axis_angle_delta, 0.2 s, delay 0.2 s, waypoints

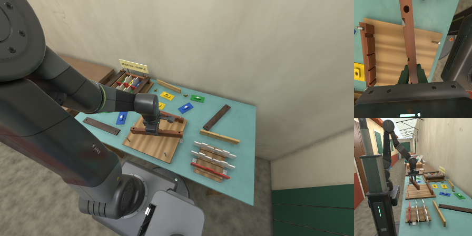R 65 -300 143, 0 0 -100, -27 96 0, 19. Base. Head -68 56. Camera -144 -68 710, 21 -52 -83, -93 -37 0

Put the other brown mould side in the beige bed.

position: 4.4 6.5 -0.3; rotation: -0.01 -0.01 -1.00 13.6; gripper: 0.0
base: 0.0 0.0 0.0
head: 0.1 0.0
